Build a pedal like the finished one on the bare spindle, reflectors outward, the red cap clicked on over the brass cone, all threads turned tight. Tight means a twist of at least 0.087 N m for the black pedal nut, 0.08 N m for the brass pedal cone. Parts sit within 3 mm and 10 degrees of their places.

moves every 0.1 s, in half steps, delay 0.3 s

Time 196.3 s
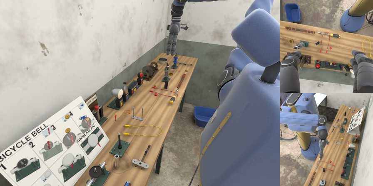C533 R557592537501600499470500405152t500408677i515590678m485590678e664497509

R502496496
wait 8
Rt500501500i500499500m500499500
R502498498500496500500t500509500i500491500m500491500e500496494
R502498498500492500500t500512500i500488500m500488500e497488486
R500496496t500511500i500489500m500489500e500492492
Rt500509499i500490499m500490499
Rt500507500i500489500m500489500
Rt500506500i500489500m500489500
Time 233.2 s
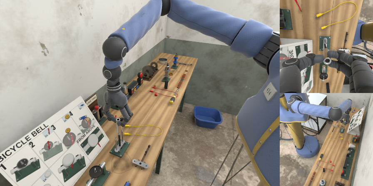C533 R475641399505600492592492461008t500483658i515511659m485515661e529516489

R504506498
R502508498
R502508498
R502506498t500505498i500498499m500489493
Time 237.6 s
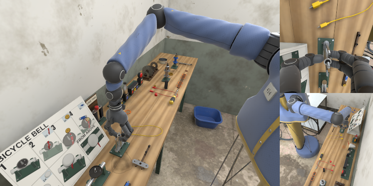C533 R476667399505600492592492461013t500481658i515514660m485519660e523533488

R502470498t500496500i500506500m500502499
R502438496i500507500m500503499
R500414492
R497406480t500497500i500505500m500503500e505446490
R487430445502496500500t500493501i500508501m500507501e479456453
R478464411504490500500e455478425
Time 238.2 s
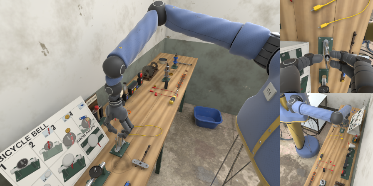C533 R475658398505600492592492461019t500478658i515519659m485521659e525529489

R473486393504488502500t500495500e446494409
R471494392502488502500i500503500e448500405
R473498395502488502500e452504407
R473498395502488504500e456504403
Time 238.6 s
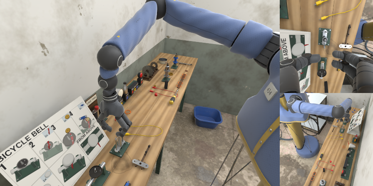C533 R472645385505600494593493465032t500472659i515526660m485527660e521520479

R475496395500488504500e462504404
R475496393500488504500e466506402
R473498393502488504500e470504400
R471498394502488504500
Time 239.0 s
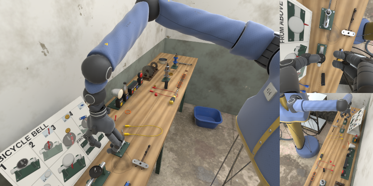C533 R465646361504600496596495474035t500471658i515528660m485528660e510519457

R471498396502490504500
R473498395502490504500
R475498395500488504500
R475500395500488504500e493506392
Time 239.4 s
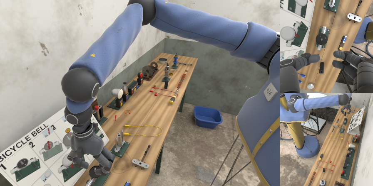C533 R459645341503600498598497482035t500471658i515528660m485528660e503519434

R474510399502488504500
R476520409502490504500
R486540439500494502500
R494554472
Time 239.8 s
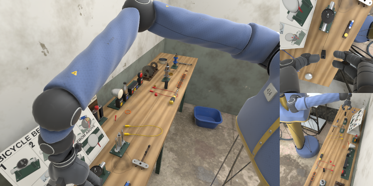C533 R452646318502600499600498490035t500471658i515528660m485528660e500521409

R498550494
R502534502
R502514502
R504504500500500502500
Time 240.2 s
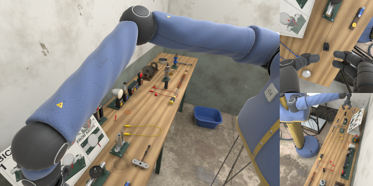C533 R448654304501600501600499496035t500471658i515528660m485528660e499527392

hold
R502498500
hold
hold
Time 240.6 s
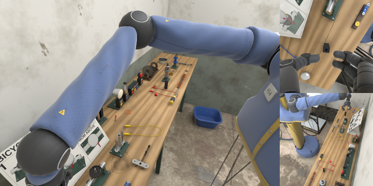C533 R448659304500600500600500496035t500471658i515528660m485528660e499531392

R502498502
hold
hold
hold
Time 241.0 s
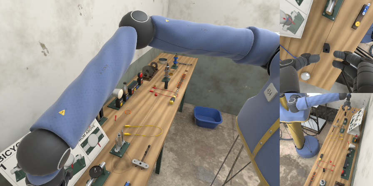C533 R448659304500600500600500496035t500471658i515528660m485528660e499531392

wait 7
R502516508500506500500
R503536516500512500500
R501544514500510500500
R500544508
R502536502
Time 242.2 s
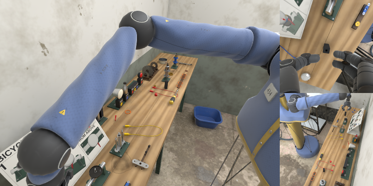C533 R448661305500600500600500494035t500471658i515528660m485528660e498532393

R502524498
hold
R502502498
R502498500
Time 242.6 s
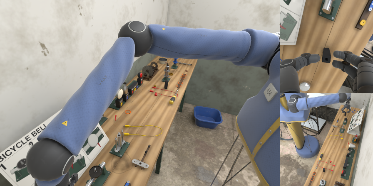C533 R448670307501600500599499489035t500471658i515528660m485528660e497539394

hold
Rt500506500i500496500m500496500
Ri500489500m500489500
hold
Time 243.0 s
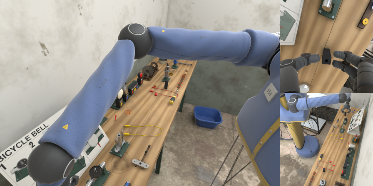C533 R448672307500600500599500489035t500471658i515528660m485528660e497540394

Rt500503500i500495500m500495500
Rt500497501
Rt500503498i500496498m500496498
Rt500509494i500491495m500491495
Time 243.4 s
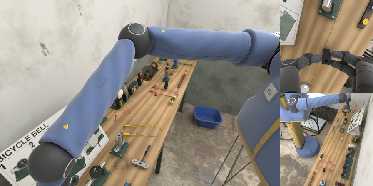C533 R448672307500600500599500489025t500475658i515523660m485522660e497540394

Rt500515491i500487493m500487493
Rt500512494i500490495m500490495
Rt500510497i500493498m500490497
Rt500509497m500491497
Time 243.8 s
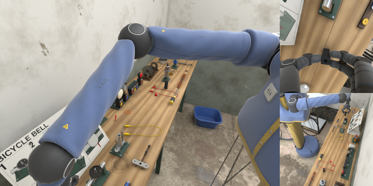C533 R448672307500600500599500489019t500477658i515518659m485518660e497540394

Rt500508497i500495499
Rt500507497m500492497
R502492498t500505498i500497499m500494498
R502470498t500504498
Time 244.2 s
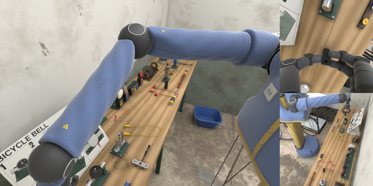C533 R448672307500600500599500489016t500478657i515515659m485517660e497540394

R502444500t500503499i500498499m500495498e504462502
R502418500
R504400500t500503499i500499499m500496498
R504396508i500498499
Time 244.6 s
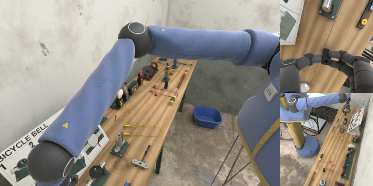C533 R448670306500600500599500489016t500478658i515516660m485517660e497539394

R507400518500502500500t500504498m500495498
R515414543500504500500i500497499
R522432567500506498500m500495497
R526460589500510498500t500506498i500495499m500493497e507472588
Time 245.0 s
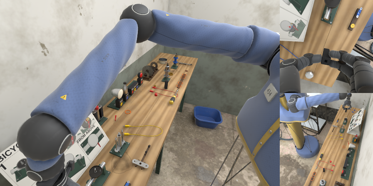C533 R448650307500600500599500489017t500477658i515516660m485517660e499525397

R528484596500512498500e510482596
R530494600500510498500
R532496600502510498500
R530498598502510500500t500505498i500497498m500494498
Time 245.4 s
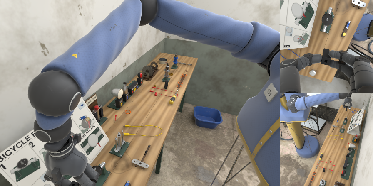C533 R452635318499600500599501485017t500477658i515516660m485517660e502514414

R530500596502510500500
R530500598500510498500t500503499i500498499m500495498e524500589
R530498596500510498500e530496590
R532498596502510498500m500496498e532500590
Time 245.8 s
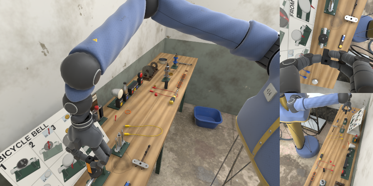C533 R459635344499600500597501476016t500477658i515515660m485517660e505513437

R532498596502510498500t500503499i500499499e536500588
R528498594502510500500
R528500592502510500500t500502499
R525502577500508498500
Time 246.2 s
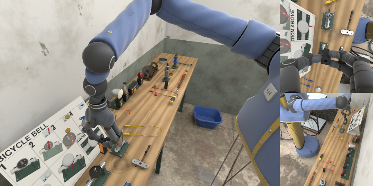C533 R465635363499600499595500469017t500477659i515515660m485517660e512512458

R520508559500506498500t500503499
R512518533502504500500
R505522510e500512508
R502514498
